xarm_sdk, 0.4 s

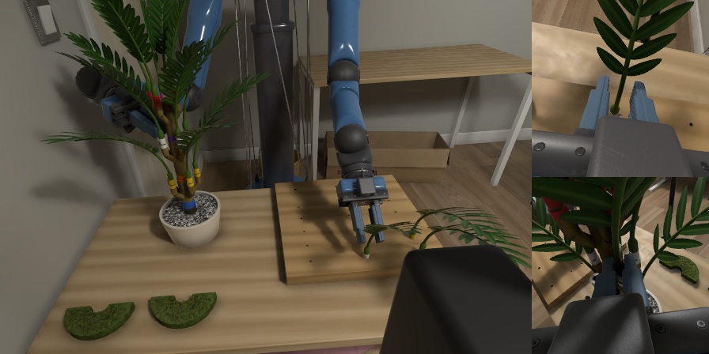R 611 -344 988, 64 70 -33, 74 -68 0, 10. L 809 73 793, 82 -4 -58, -6 -100 -1, 26. Base. Camera 1266 -165 1264, -84 6 -55, 11 99 -6
right.set_servo_cartesian([610.6, -343.6, 988.4, -179.7, -71.0, 47.2])
right.set_gripper_position(95)
left.set_servo_cartesian([809.5, 73.0, 792.7, -179.3, -54.7, -3.9])
left.set_gripper_position(236)
base.move(0.0, 0.0, 0.0)

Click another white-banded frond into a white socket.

right.set_servo_cartesian([610.9, -343.4, 988.0, -179.8, -70.9, 47.2])
right.set_gripper_position(203)
left.set_servo_cartesian([809.4, 73.1, 792.5, -179.3, -54.7, -3.9])
left.set_gripper_position(28)
base.move(0.0, -0.1, 0.0)
